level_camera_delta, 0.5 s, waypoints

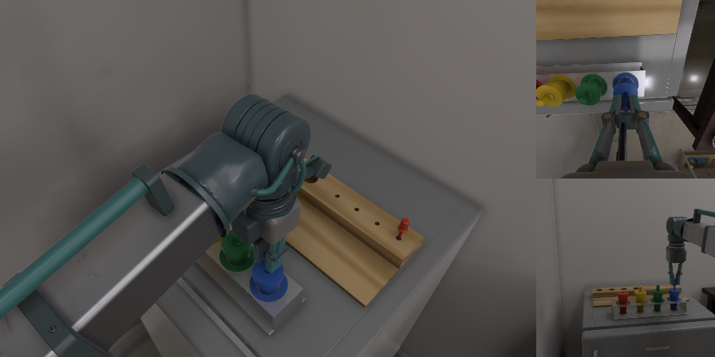R -4 511 317, 0 100 0, 70 0 -71, 12. Camera 652, -1 74 68, 100 1 0

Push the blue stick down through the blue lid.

R500522500500500500496
